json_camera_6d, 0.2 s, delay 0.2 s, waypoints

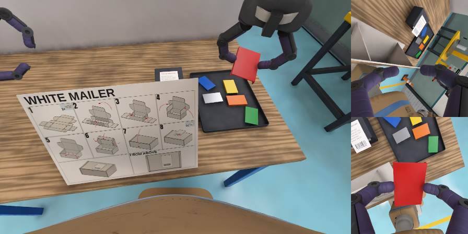R 152 -113 336, 6 39 92, 94 29 -18, 43, tips 0 -31 130, 0 29 131. L -294 -123 322, 67 14 73, 43 -87 -23, 32, tips 0 25 130, 0 -24 130. Base. Head 0 57. Camera 536, 0 -54 -84
{"right": {"position": [0.152, -0.113, 0.336], "rotation": [0.338, -0.874, 0.350, 0.939, 0.290, -0.182], "gripper": 0.043, "thumb": [0.000, -0.031, 0.130], "index": [0.000, 0.029, 0.131]}, "left": {"position": [-0.294, -0.123, 0.322], "rotation": [-0.607, -0.465, 0.645, 0.430, -0.874, -0.226], "gripper": 0.032, "thumb": [0.000, 0.025, 0.130], "index": [0.000, -0.024, 0.130]}, "base": [0.000, 0.000, 0.000], "head": [0.001, 1.002]}

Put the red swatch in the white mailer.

{"right": {"position": [0.153, -0.113, 0.337], "rotation": [0.352, -0.869, 0.348, 0.934, 0.303, -0.189], "gripper": 0.029, "thumb": [0.000, -0.028, 0.129], "index": [0.000, 0.022, 0.128]}, "left": {"position": [-0.293, -0.123, 0.322], "rotation": [-0.606, -0.465, 0.645, 0.430, -0.874, -0.227], "gripper": 0.032, "thumb": [0.000, 0.025, 0.130], "index": [0.000, -0.024, 0.130]}, "base": [0.000, 0.002, 0.003], "head": [0.002, 1.001]}
